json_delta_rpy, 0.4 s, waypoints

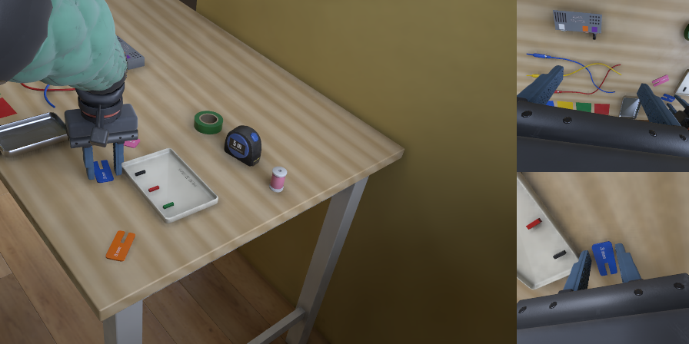R 653 -224 20, 0 0 -100, -99 13 0, 37. L 799 117 244, 0 0 -100, 0 -100 0, 110. Camera 428 -930 635, 49 60 -63, 83 -53 15

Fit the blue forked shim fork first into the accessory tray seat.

{"right": {"position": {"x": -0.1, "y": 0.1, "z": -8.0}}, "left": {"position": {"x": 0.1, "y": 0.0, "z": -0.1}, "rotation": {"roll": 0.0, "pitch": -0.1, "yaw": 0.0}}}
